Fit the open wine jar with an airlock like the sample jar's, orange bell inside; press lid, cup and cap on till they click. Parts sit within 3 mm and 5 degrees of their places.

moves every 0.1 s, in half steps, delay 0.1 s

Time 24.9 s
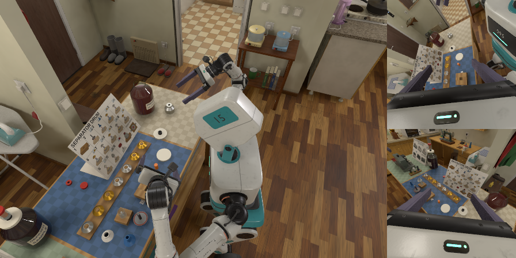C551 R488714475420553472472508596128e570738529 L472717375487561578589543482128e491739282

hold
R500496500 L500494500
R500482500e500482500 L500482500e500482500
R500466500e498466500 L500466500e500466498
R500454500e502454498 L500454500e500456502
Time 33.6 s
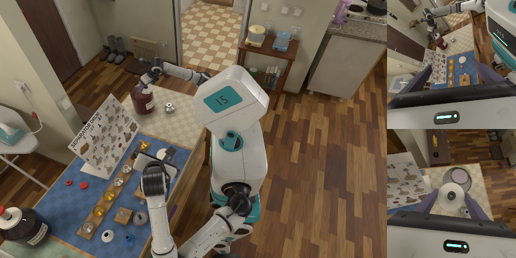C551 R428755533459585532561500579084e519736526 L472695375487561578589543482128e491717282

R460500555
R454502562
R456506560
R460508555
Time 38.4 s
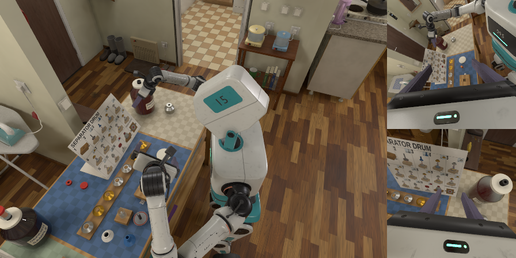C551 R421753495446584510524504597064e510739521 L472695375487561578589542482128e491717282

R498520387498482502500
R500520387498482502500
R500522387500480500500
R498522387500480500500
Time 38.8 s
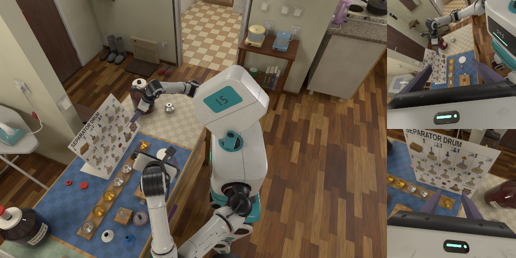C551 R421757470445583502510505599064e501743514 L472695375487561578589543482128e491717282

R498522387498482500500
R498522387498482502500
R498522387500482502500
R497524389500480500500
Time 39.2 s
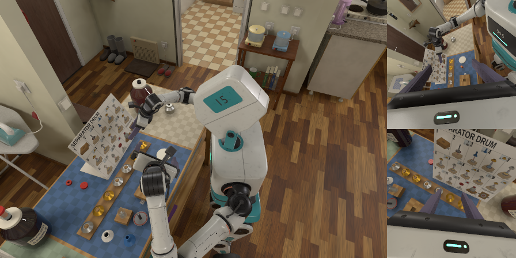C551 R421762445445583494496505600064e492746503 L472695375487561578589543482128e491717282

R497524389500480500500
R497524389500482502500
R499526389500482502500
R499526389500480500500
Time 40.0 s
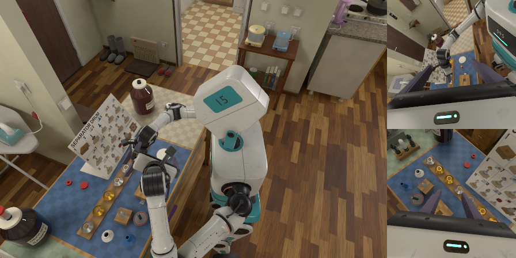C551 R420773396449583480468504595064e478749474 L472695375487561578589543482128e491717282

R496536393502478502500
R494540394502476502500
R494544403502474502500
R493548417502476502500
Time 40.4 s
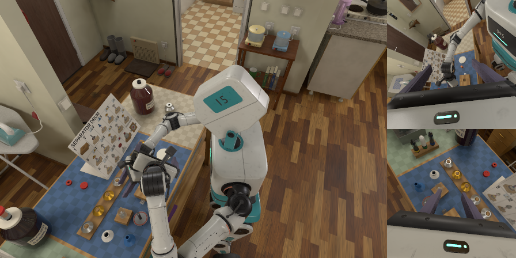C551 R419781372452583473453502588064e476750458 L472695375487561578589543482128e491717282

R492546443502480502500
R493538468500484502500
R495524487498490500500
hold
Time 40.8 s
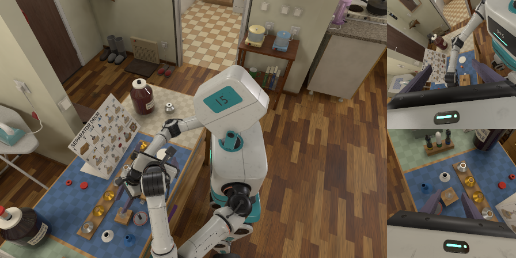C551 R418791359456583467440500580064e477751449 L472695374487561578589543482128e491717282

hold
hold
R497522495500500500486
R492544490
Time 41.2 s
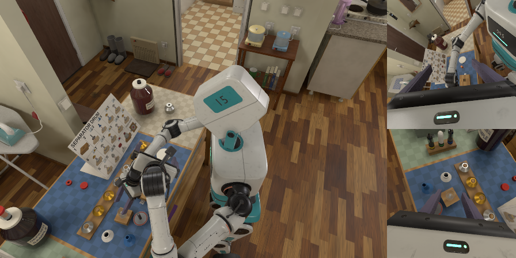C551 R417792359457583466438500579064e477752449 L472695375487561578589543482128e491717282

R488554487
R488552489
R491542492
R495528495
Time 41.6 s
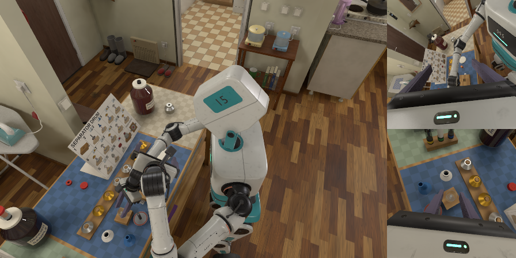C551 R415803356457584466438501579050e478755446 L472695374487561578589543482128e491717282

R498514498
hold
R498500500
hold
hold
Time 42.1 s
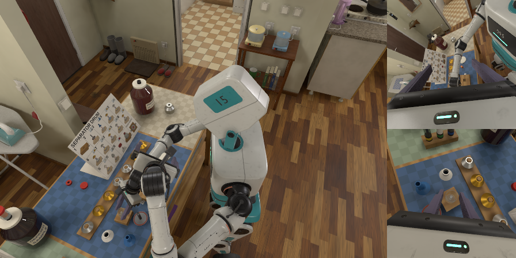C551 R414807356457583466438500579050e479757445 L472695375487561578589543482128e491717282

R500500500500500500475
hold
hold
hold
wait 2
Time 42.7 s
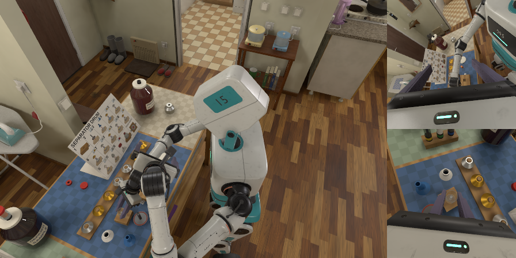C551 R414807355457583466438500579035e479757445 L472695375487561578589543482128e491717282

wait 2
R500474500
R500448502
R502430511500506500500
R501424525500514500500
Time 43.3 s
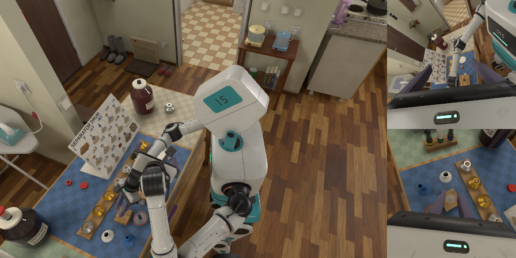C551 R414799356457583466439500579035e478754445 L472695375487561578589543482128e491717282

R501424553502520500500
R501432582502524500500e491486549
R504442597500524500500
R506454606500522498500
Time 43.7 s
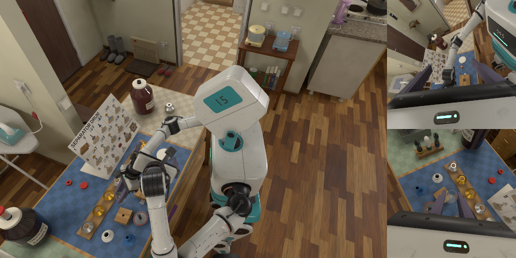C551 R415783369451583473452500587035e476749452 L472695374487561578589543482128e491717282

R506460608500522498500
R505464610500522498500
R507468610500520498500
R507472612502518498500
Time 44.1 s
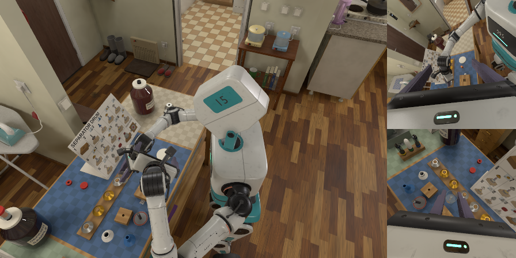C551 R416774393448583481466501594035e476748468 L472695374487561578589543482128e491717282

R507474612502520498500
R509474612500520498500
R509474612500518500500
R509476612500518500500
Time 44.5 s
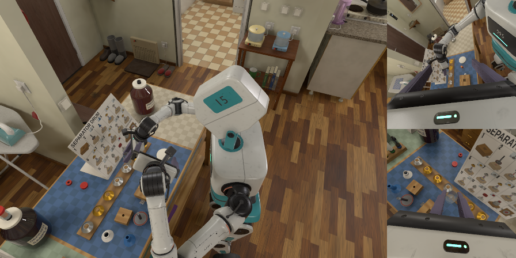C551 R418768417445583488480500598035e480746484 L472695374487561578589543482128e491717282

R509478612502518498500
R509478612502518498500
R509476612500518498500
R509478612500520498500
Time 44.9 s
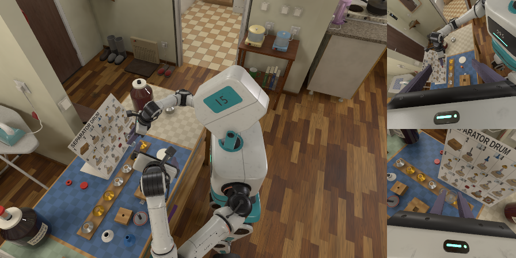C551 R420763441444583496493500600035e488744499 L472695374487561578589543482128e491717282

R509478612500520500500
R509478612500518500500
R509478612500518500500
R509478612502518500500
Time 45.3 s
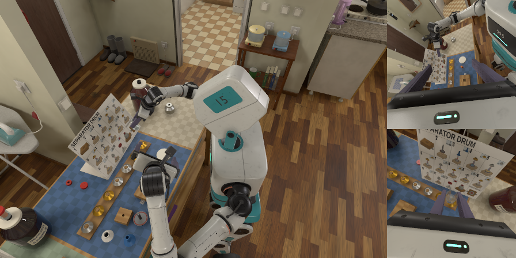C551 R422758466445583503507501600035e499742512 L472695375487561578589543482128e491717282

R509476612502518498500
R509476612500518498500
R509476612500520500500
R509476612502520500500
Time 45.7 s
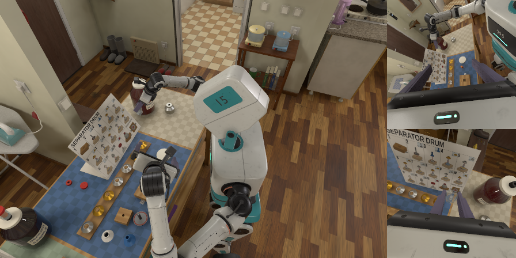C551 R424753490446583511520501598035e509738520 L472695374487561578589543482128e491717282

R507474610502520500500
R505474610500520500500
R505472611500520500500
R503470611502522500500
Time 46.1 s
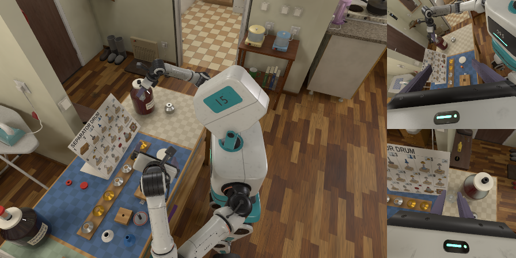C551 R425747515448584518535501594035e516735525 L472695374487561578589543482128e491717282

R500470604502522500500
R496470593502522500500
R491472572502520500500
R488476547502516500500
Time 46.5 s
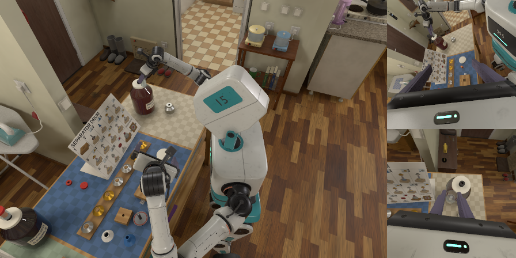C551 R425741536452584526549501587035e517731525 L472695375487561578589543482128e491717282

R491486523
hold
hold
hold
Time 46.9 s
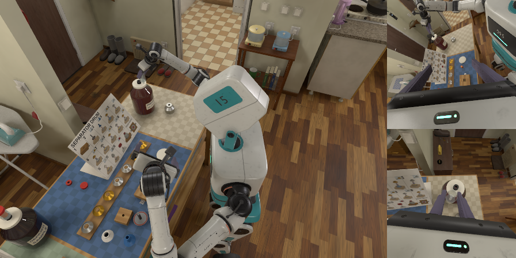C551 R423738541453583529553500585035e513729524 L472695375487561578589543482128e491717282

R481500521
R464500543
R456504554
R456508552502502502500
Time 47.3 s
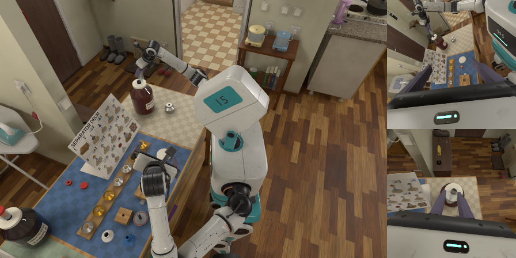C551 R419739547454584529553500585035e510728522 L472695375487561578589543482128e491717282

R467516538
R481520522
R494522511
R499520504
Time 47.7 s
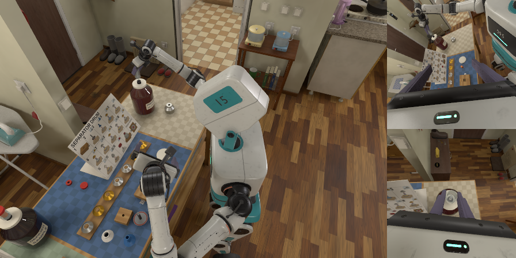C551 R413743554454583530554500584035e506727519 L472695375487561578589543482128e491717282

R500518500
R500518500
R500510500
hold
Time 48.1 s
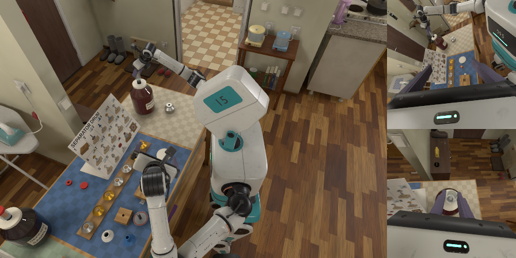C551 R413747554453583530554500584035e507729520 L472695374487561578589543482128e491717282

hold
R500510500
R500520500
R500522500
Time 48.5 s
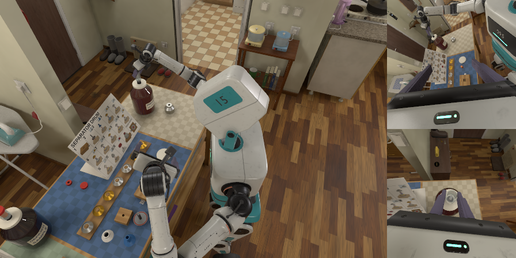C551 R413748554453583530554500584035e507729520 L472695374487561578589543482128e491717282

R500520500
R500522500
R500530500
hold
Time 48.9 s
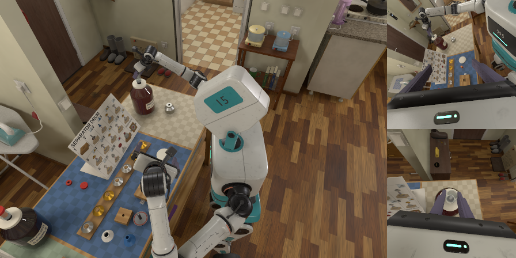C551 R413750554452582531554501584035e509731521 L472695374487561578589543482128e491717282

hold
R500520500
R500510500
R500504500
R500498500
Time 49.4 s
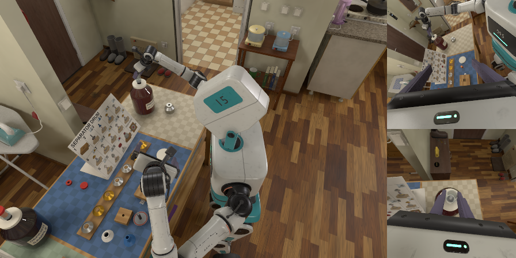C551 R413750554453583530554500584035e509731521 L472696374487561578589543482128e491717282

hold
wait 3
R500498500500500500519
hold
hold
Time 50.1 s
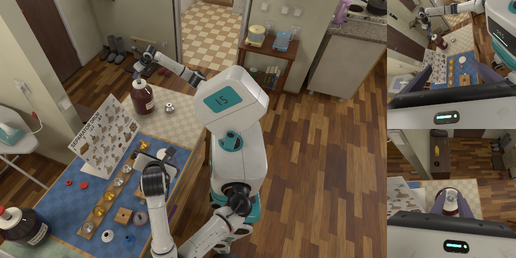C551 R413750554453583530554500584035e508731521 L472695375487561578589543482128e491717282

hold
hold
hold
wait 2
R514476491
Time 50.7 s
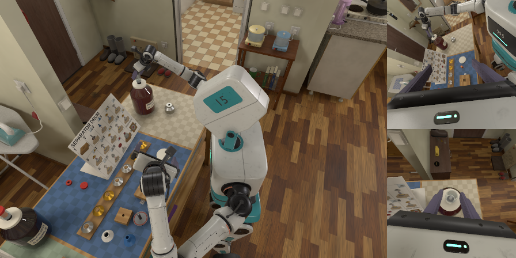C551 R413750554453583530554500584054e508731521 L472695375487561578589543482128e491717282

R527452479500498500500
R541440464498494498500
R546444447497490495494
R543470423497486493500
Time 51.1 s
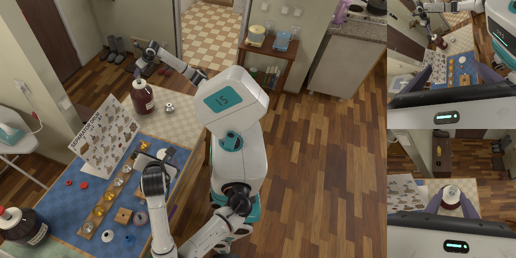C551 R419740548453584528551500586054e510729522 L472695374487561578589543482128e491717282

R537502406495484493500
R532526398495484493500
R529538396495484493500
R526544397495486493500
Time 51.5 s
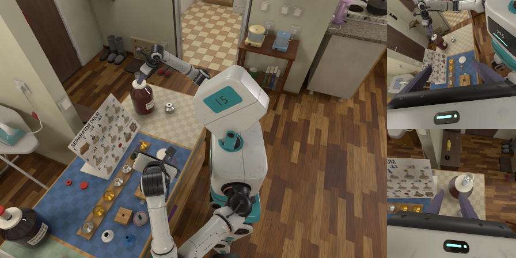C551 R427741528454586521541500591048e515730524 L472695375487561578589542482128e491717282

R526548399495486495500
R525550401497484495500
R525550401497484495500
R523552401497484495500
